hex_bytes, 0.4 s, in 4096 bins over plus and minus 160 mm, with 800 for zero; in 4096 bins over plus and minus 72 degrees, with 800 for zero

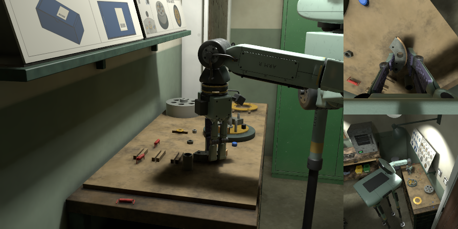R 104 344 893, 0 100 0, 39 0 -92, 30. Camera 1244, 0 27 96, 100 1 0

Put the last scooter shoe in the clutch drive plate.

9C66AC617803801721D2C
